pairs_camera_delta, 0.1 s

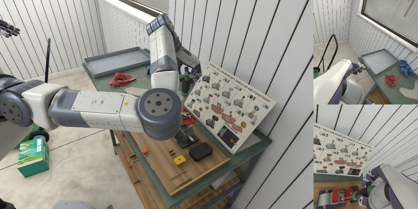R 116 -100 734, 0 78 63, 100 4 -4, 24, tips 16 26 124, 23 62 124, 5 68 126, -10 40 59, -21 40 53. L -706 -350 913, 77 45 46, 19 53 -83, 96, tips 15 12 123, 21 -106 124, 4 -106 125, -13 -107 122, -28 -104 102. Camera 739, 0 -78 -63

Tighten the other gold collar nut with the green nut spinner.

R: position x=+0 y=+0 z=+0 rotation rx=-0.1 ry=-23.7 rz=-19.2 grip=+12 thumb thumb_x=+0 thumb_y=-5 thumb_z=+0 index index_x=+1 index_y=+9 index_z=+1 middle middle_x=+1 middle_y=+5 middle_z=+0 ring ring_x=+0 ring_y=+0 ring_z=+2 little little_x=+1 little_y=+0 little_z=+2 | L: position x=+1 y=+0 z=-2 rotation rx=+0.1 ry=-0.1 rz=+0.0
